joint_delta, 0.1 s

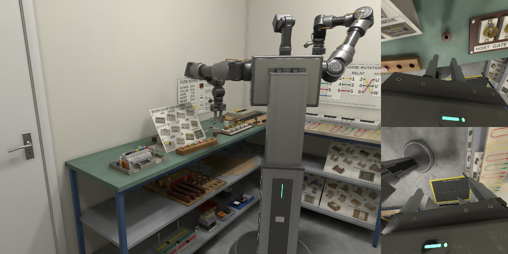R joints -29 147 60 115 -77 48 100, 415 -258 532, 0 0 -100, 90 -44 0, 110. L joints 89 55 -111 108 -69 -7 -2, 451 389 138, 0 0 -100, 58 -81 0, 30. Torso joints 897. Base. Camera -1645 249 635, 95 16 -25, 16 -99 -1

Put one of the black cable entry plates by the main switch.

R499500498499500500497500 L501498500499499501502500 B559498463
